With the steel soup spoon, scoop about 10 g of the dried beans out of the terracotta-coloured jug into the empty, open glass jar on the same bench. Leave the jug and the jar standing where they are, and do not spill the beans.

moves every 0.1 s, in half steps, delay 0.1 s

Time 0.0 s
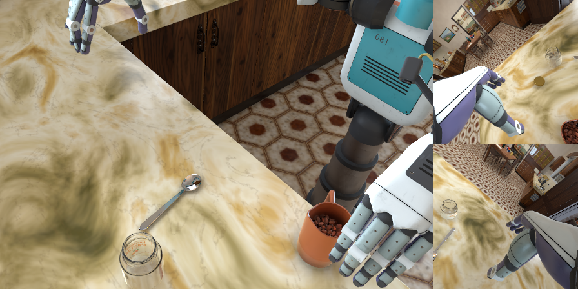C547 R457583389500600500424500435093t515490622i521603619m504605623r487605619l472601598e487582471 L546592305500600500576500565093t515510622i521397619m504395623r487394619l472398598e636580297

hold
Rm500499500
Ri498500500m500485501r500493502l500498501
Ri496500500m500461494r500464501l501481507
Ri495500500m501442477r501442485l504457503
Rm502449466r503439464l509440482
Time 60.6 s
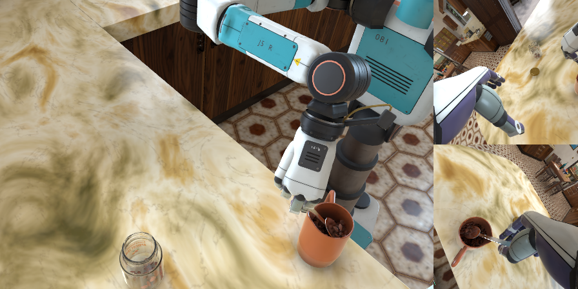C547 R539627339508598519465520408006t515537622i524560622m506556623r492529564l483531557e494581421 L561592281500600500598500519093t515510622i521397619m504395623r487394619l472398598e655583300

R487500506493500482500
R489502504496500481500
R487504504496500481500
R487504504493500482500t504516494i498490497
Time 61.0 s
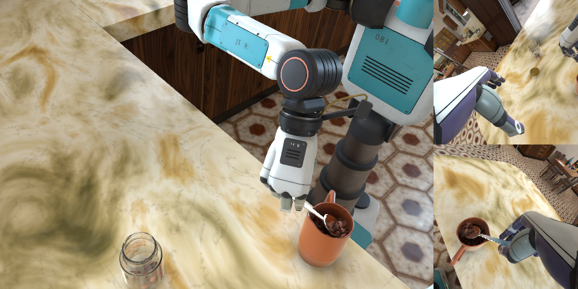C547 R537627340522596515468521408006t515537622i524560622m506556623r492529564l483531557e491585428 L561592281500600500598500519093t515510622i521397619m504395623r487394619l472398598e655583300

R489504506493500482500
R489506504496500481500e493516525
R491506504495500483500
R493504503494500487500
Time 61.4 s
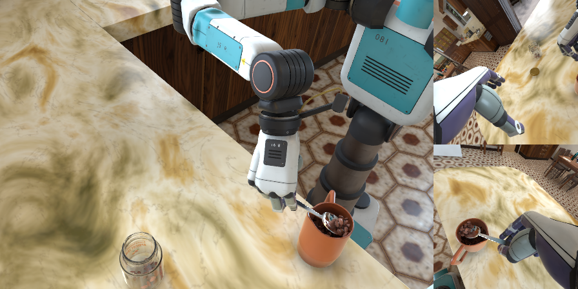C547 R535628341535593511471522407007t516537622i523561622m506556623r492529564l483531557e489590434 L561592281500600500598500519093t515510622i521397619m504395623r487394619l472398598e655583300

R497502504496500489500
R498500502
hold
hold
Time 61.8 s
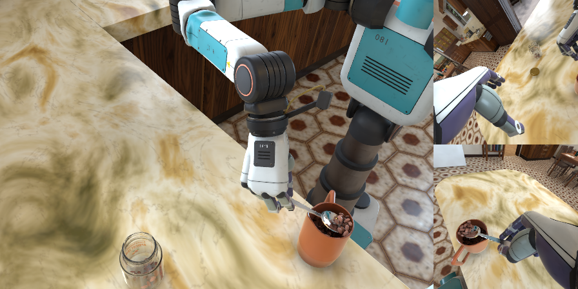C547 R534629341541591509473521406007t516537622i523561622m506556623r492529564l483531557e489591436 L561592281500600500598500519093t515510622i521397619m504395623r487394619l472398598e655583300

hold
hold
Rt502516494
hold
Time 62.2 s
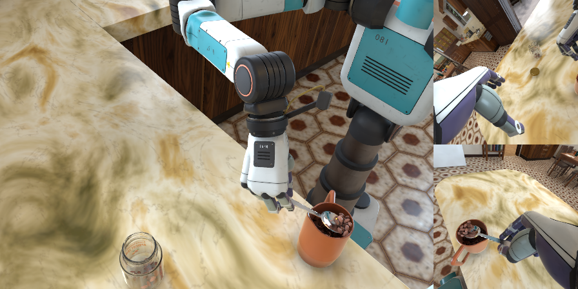C547 R534629341541591509473521406007t516537622i523561622m506556623r492529564l483531557e489591436 L561592281500600500598500519093t515510622i521397619m504395623r487394619l472398598e655583300

hold
hold
hold
hold
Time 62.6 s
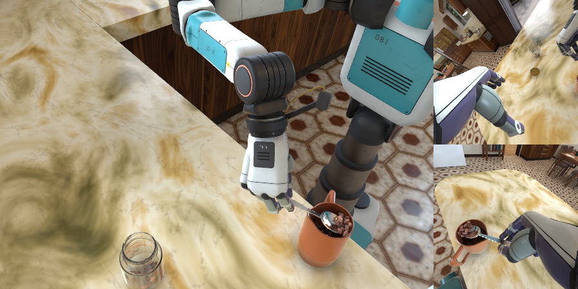C547 R534629341541591509472521406007t515537622i523561622m506556623r492529564l483531557e489591436 L561592281500600500598500519093t515510622i521397619m504395623r487394619l472398598e655583300

hold
hold
hold
hold
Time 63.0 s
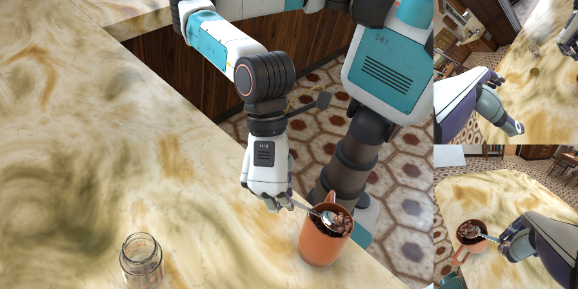C547 R534629341540591509472521406007t515537622i523561622m506556623r492529564l483531557e489591436 L561592281500600500598500519093t515510622i521397619m504395623r487394619l472398598e655583300

hold
hold
hold
hold
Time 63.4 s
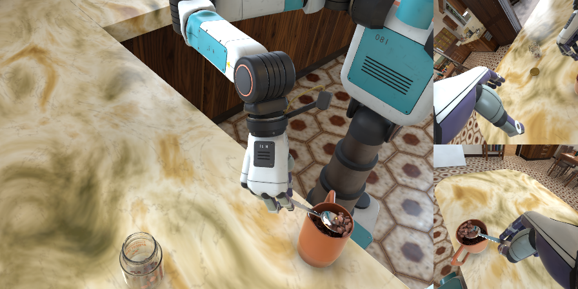C547 R534629341540591509473521406007t515537622i523561622m506556623r492529564l483531557e489591436 L561592281500600500598500519093t515510622i521397619m504395623r487394619l472398598e655583300

hold
hold
hold
hold
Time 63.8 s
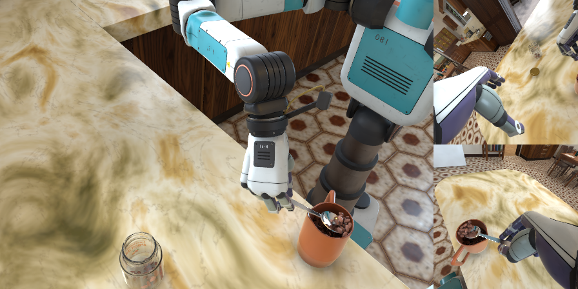C547 R534629341540591509473521406007t515537622i523561622m506556623r492529564l483531557e489591436 L561592281500600500598500519093t515510622i521397619m504395623r487394619l472398598e655583300

R500500502
R498502502498500498500
R498502502496498497500
R498500502494498497500
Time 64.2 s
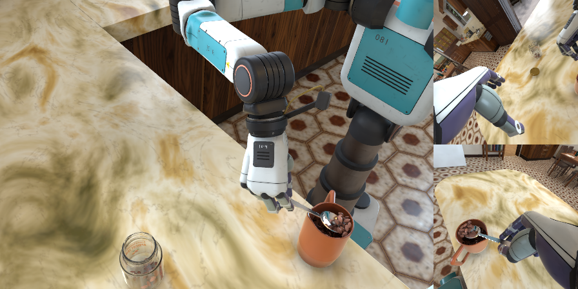C547 R534629341541591508473521406007t515537622i523561622m506556623r492529564l483531557e489592437 L561592281500600500598500519093t515510622i521397619m504395623r487394619l472398598e655583300

R498500502494498497500
R496502501494498497500
R496502501495498495500
R498502502497500495500
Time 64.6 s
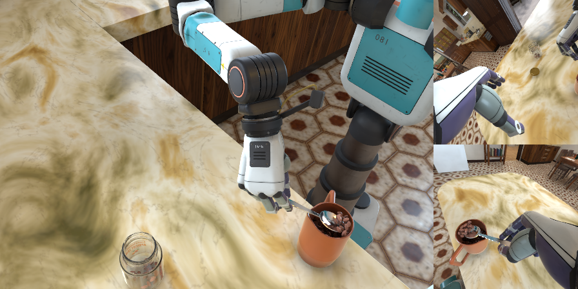C547 R533630341543590506475518405006t515537622i523561622m506556623r492529564l483531557e489594439 L561592281500600500598500519093t515510622i521397619m504395623r487394619l472398598e655583300

R498500502497500495500t501515494
R496500501497500493500
R495502503499500494500
R495504503499500494500
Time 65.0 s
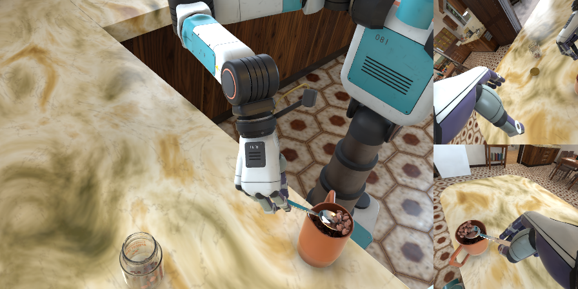C547 R532630341547588504476517404006t514537622i523560622m506556623r492529564l483531557e488596441 L561592281500600500598500519093t515510622i521397619m504395623r487394619l472398598e655583300

R498504502497500493500
R498502502498500491500
R496504501496500489500
R493506503496500487500
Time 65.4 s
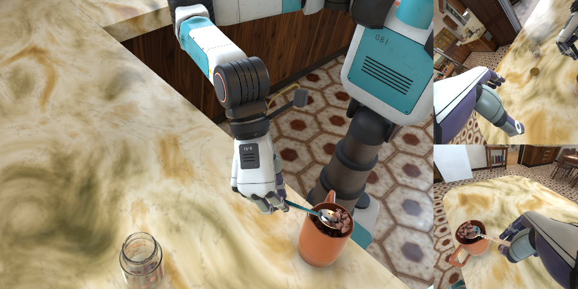C547 R532631341552585502477517404006t514537622i523560622m506556623r492529564l483531557e488599443 L561592281500600500598500519093t515510622i521397619m504395623r487394619l472398598e655583300

R493508503495500485500
R495506503495500485500
R495502505495500485500 L502498502
R491498504495500485500
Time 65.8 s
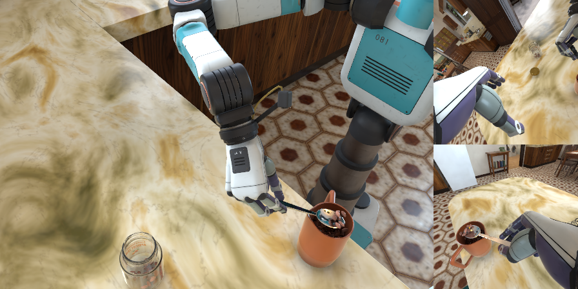C547 R531632342562579500479516404006t514537622i523561622m506556623r492529564l483531557e489603446 L562592282500600500598500519093t515510622i521397619m504395623r487394619l472398598e655583300

R489494502496500487500
R491492502498500491500
R498494502499500496500
hold
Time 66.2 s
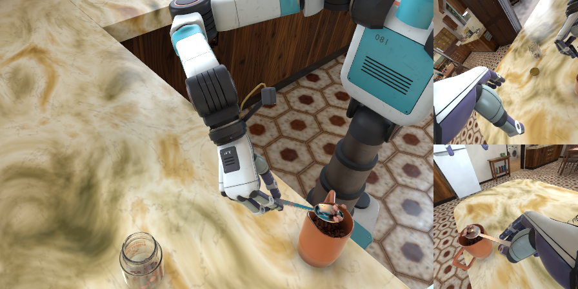C547 R529631342568573498480515403006t514537622i523561622m506556623r492529564l483531557e489605448 L561592281500600500598500519093t515510622i521397619m504395623r487394619l472398598e655583300

L500500500
L502500500
hold
hold
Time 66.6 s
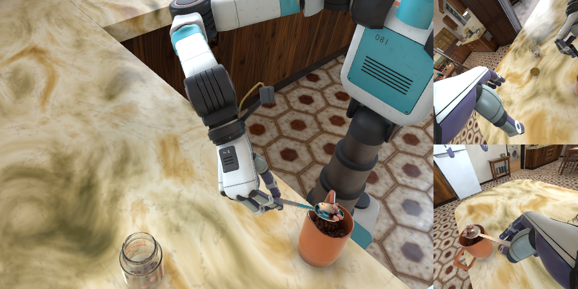C547 R529631342568573498480515403006t514537622i523561622m506556623r492529564l483531557e489605448 L561592281500600500598500519093t515510622i521397619m504395623r487394619l472398598e655583300

L500498502
hold
Rt503515494
hold
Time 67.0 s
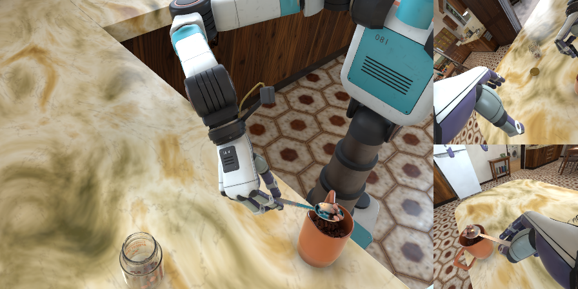C547 R529631342568573498480515403006t514537622i523561622m506556623r492529564l483531557e489605448 L561592281500600500598500519093t515510622i521397619m504395623r487394619l472398598e655583300

R498498502
R494496501500502498500
R487492502503504496500
R477490504503506494500
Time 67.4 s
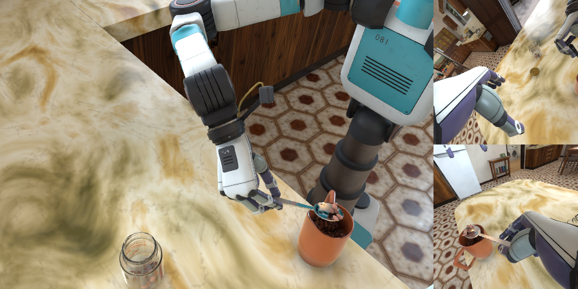C547 R529631342569573497480516403007t515537622i523561622m506556623r492529564l483531557e489605448 L561592281500600500598500519093t515510622i521397619m504395623r487394619l472398598e655583300

R465490503503510493500
R452492505503512494500
R440494507503516496500
R429496507500518498500e495488524
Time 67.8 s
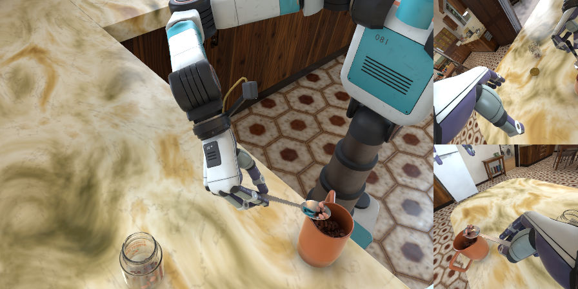C547 R519629343571570494473519406007t515537622i523561622m506556623r492529564l483531557e488604451 L561592281500600500598500519093t515510622i521397619m504395623r487394619l472398598e655583300

R424498505500520500500
R419498507500522500500
R419498507500522500500
R417500506500522500500
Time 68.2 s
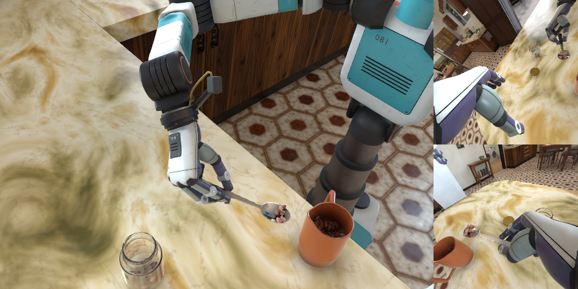C547 R502628343570569483458520411007t515537622i523561622m506556623r492529564l483531557e488602455 L561592281500600500598500519093t515510622i521397619m504395623r487394619l472398598e655583300

R418500504500522500500
R420500505500520502500
R419498507500520502500
R419498507500522500500
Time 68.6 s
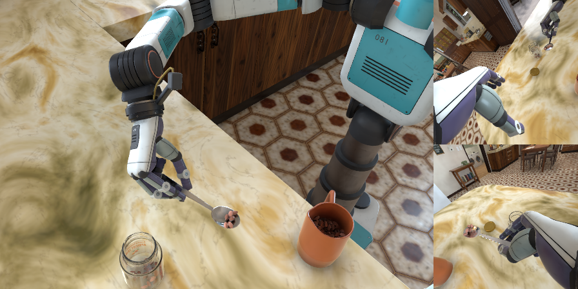C547 R483628344566569472445520419007t515537622i523561622m506556623r492529564l483531557e488601456 L561592281500600500598500519093t515510622i521397619m504395623r487394619l472398598e655583300

R423500507500522500500e498490500
R427502506500520502500e497488495 L502498500
R432506503502518502500
R443512499502516502500
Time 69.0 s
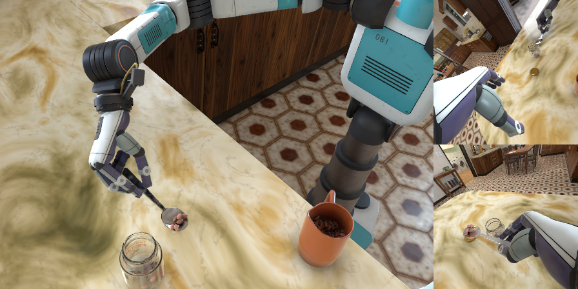C547 R466629345561569462432520429007t515537622i523561622m506556623r492529564l483531557e487599455 L561592282500600500598500519093t515510622i521397619m504395623r487394619l472398598e655583300

R457516500502512502500 L502498500
R469518504504510503500
R477516504
R485512501502504502500
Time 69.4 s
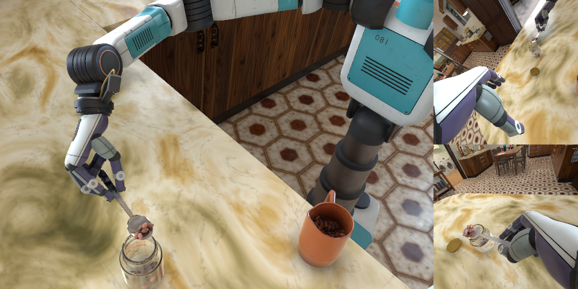C547 R457633345556571458426520435007t515537622i523561622m506556623r492529564l483531557e488600453 L561592281500600500598500519093t515510622i521397619m504395623r487394619l472398598e655583300

R494506501 L500500502
hold
hold
hold
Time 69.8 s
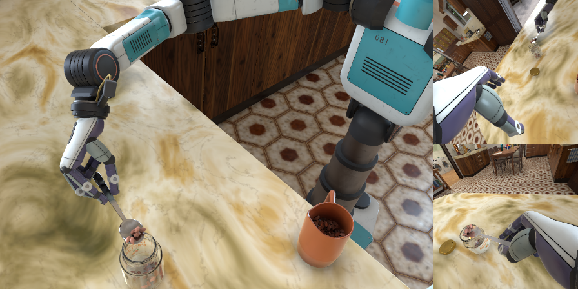C547 R455634345555572458426520436007t515537622i523561622m506556623r492529564l483531557e488600453 L561592281500600500598500519093t515510622i521397619m504395623r487394619l472398598e655583300

R500496500504500503500
R500492500507500505500
R503484496513500509500
R503480493518500512500
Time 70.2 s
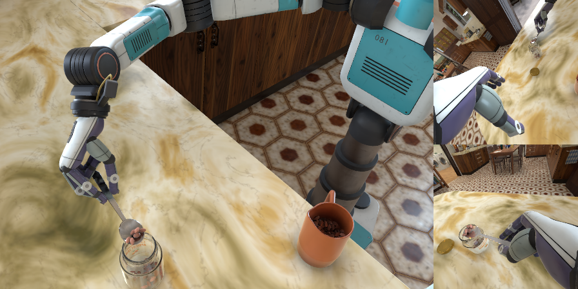C547 R455633345553576462425521438007t515537622i523561622m506556623r492529564l483531557e487598451 L561592282500600500598500519093t515510622i521397619m504395623r487394619l472398598e655583300

R506476491523498517500
R506472491527498519500
R506468489529500520500
R509468487531500520500
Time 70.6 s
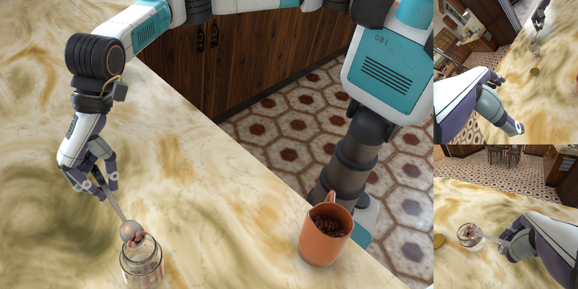C547 R456628343541588478422522441007t515537622i523561622m506556623r492529564l483531557e487589444 L561592282500600500598500519093t515510622i521397619m504395623r487394619l472398598e655583300

R511468486531500520500
R511470484529500520500
R514470482528500522500e514452448
R514472480528500522500
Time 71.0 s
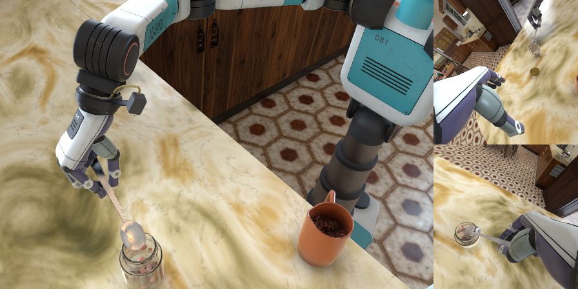C547 R457622341529596497419522446007t515537622i523561622m506556623r492529564l483531557e488582436 L561592281500600500598500519093t515510622i521397619m504395623r487394619l472398598e655583300

R514474478529500520500
R517478477529500520500
R516478479525500519500
R513482484521500516500
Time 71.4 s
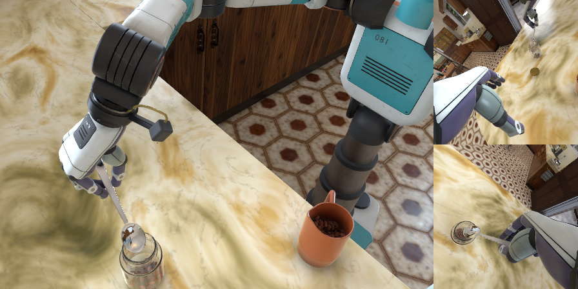C547 R460616336512597520415520451007t515537622i523561622m506556623r492529564l483531557e495572420 L561592281500600500598500519093t515510622i521397619m504395623r487394619l472398598e655583300

R510488490516500511500
R505492493509500506500
R502486500
R498476508500498500500
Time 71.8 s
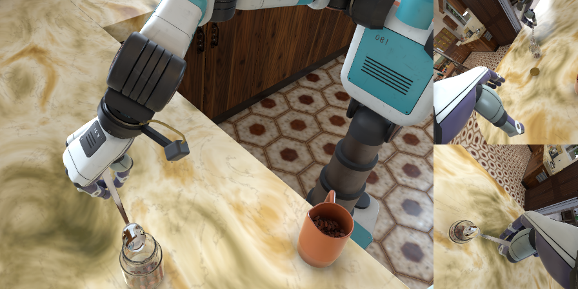C547 R461614335506596528414519453007t515537622i523561622m506556623r492529564l483531557e499570414 L561592281500600500598500519093t515510622i521397619m504395623r487394619l472398598e655583300

R495458517498494498500
R495448526497492493500
R500468531492484488500
R504498531489474484500
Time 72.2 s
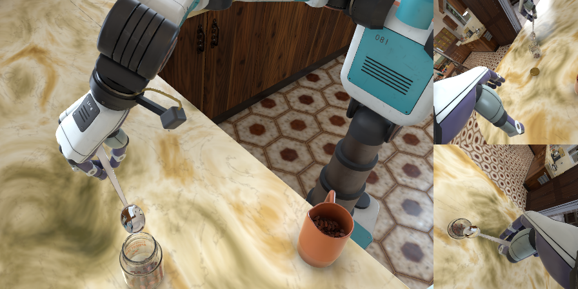C547 R461606340509596525419521446007t515537622i523561622m506556623r492529564l483531557e496567421 L561592281500600500598500519093t515510622i521397619m504395623r487394619l472398598e655583300

R504514533490472480500e473518556
R506516532490472480500e477520555
R508514530488470479500e480522551
R508514532488472479500
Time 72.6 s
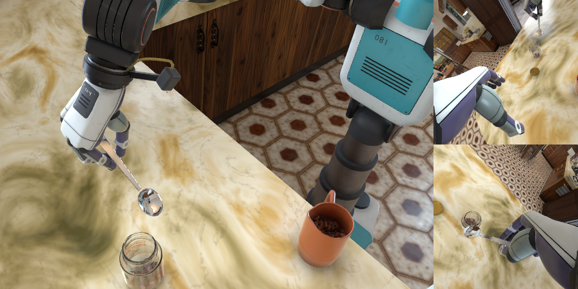C547 R463609346518596520437527427007t515537622i523561622m506556623r492529564l483531557e490572433 L562592281500600500598500519093t515510622i521397619m504395623r487394619l472398598e655583300

R504516533488472479500 L500500500
R502518533490472480500 L498500500
R504516531490472480500
R506514532488472479500
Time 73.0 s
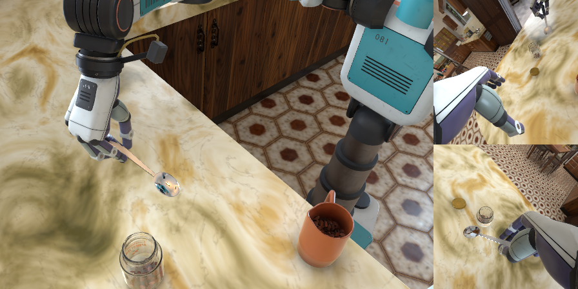C547 R464613353529594517459528413007t515537622i523561622m506556623r492529564l483531557e487578441 L561592281500600500598500519093t515510622i521397619m504395623r487394619l472398598e655583300

R506518532487472481500
R506522530489472482500 L500500500
R507532528490472480500 L502500500
R506544530490472480500
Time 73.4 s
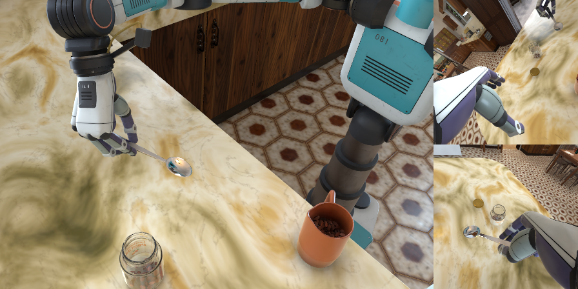C547 R465618360539591516483525405007t515537622i523561622m506556623r492529564l483531557e487585446 L561592281500600500598500519093t515510622i521397619m504395623r487394619l472398598e655583300

R506564530490472480500
R506578530490472480500 L500498502
R507590528489472482500e507548495
R505596525489474484500e509546485
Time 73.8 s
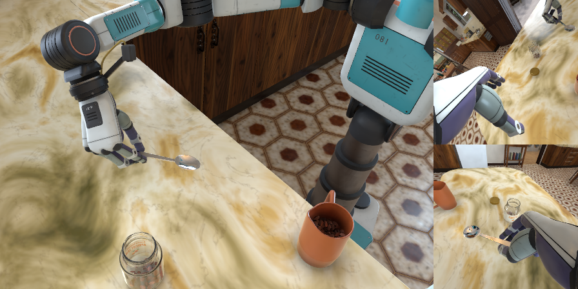C547 R467632365547586518504518402007t515537622i523561622m506556623r492529564l483531557e487593446 L561592281500600500598500519093t515510622i521397619m504395623r487394619l472398598e655583300

R504594523492478486500
R505582517494484489500
R504562511497490493500
R501544504498496498500
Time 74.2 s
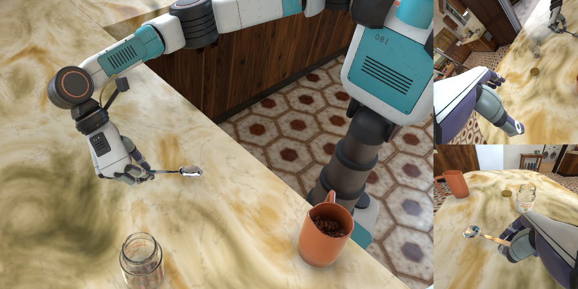C547 R468651370553582521520511403007t515537622i523561622m506556623r492529564l483531557e490603442 L561592281500600500598500519093t515510622i521397619m504395623r487394619l472398598e655583300

R502528502
R502518502
R500508502
R500502500
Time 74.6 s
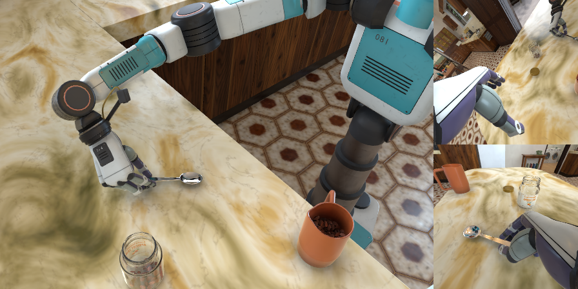C547 R468658370553582521521511403007t515537622i523561622m506556623r492529564l483531557e491607439 L561592281500600500598500519093t515510622i521397619m504395623r487394619l472398598e655583300

hold
hold
Rt501511496i499492498r500500499l501500500
R502498502500498500500t500504499i499497500m500499500l501500500 L502498502
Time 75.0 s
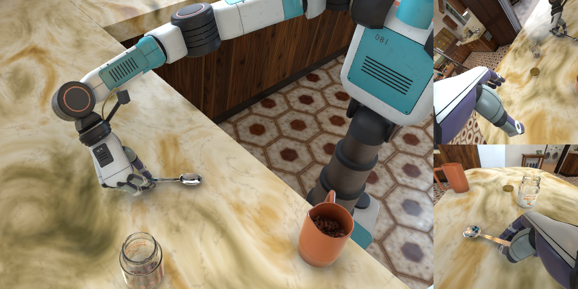C547 R468658371553582521521511403007t515537622i523561622m506556623r492529564l483531557e491607440 L561592282500600500598500519093t515510622i521397619m504395623r487394619l472398598e655583300

R500498500t500499500i500501500m500501500r499500500l500500501
R498498498r499500500l500500501
R500496498i500501500m500501500r500500499
R502492498t500500499i500501500m500501500r500500499
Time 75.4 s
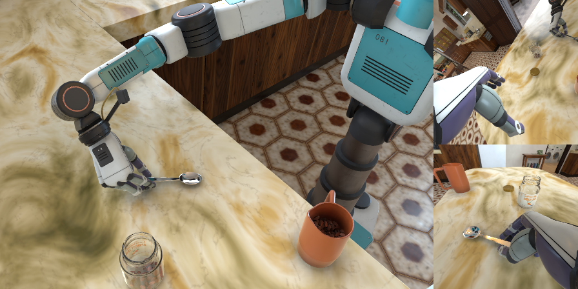C547 R468657370553582521522511403010t515534622i523562623m506558623r492529565l483531557e491606438 L561592281500600500598500519093t515510622i521397619m504395623r487394619l472398598e655583300

R502486500t500498500i500503500m500503500
R500480502t500492500i500509500m500510500r500500503l500500504
R499466504t500489500i500511500m500512500r500499505l500500505
R500450502t500489500i500512500m500512500r499502509l500501509
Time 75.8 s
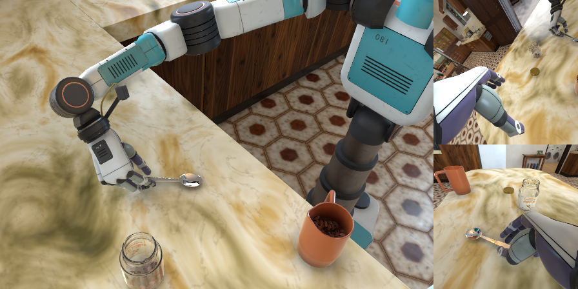C547 R468654370553582522522511403021t515530622i523568623m506564623r492529567l483531559e491605439 L561592281500600500598500519093t515510622i521397619m504395623r487394619l472398598e655583300

R500436500t500489500i500512500m500511500r499502507l500501506
R502426500i500507500r499501504l500500503e489466514
R502420502r500501503l500500502e489462512
R500422502i500499500r500501503l500501502e493464507
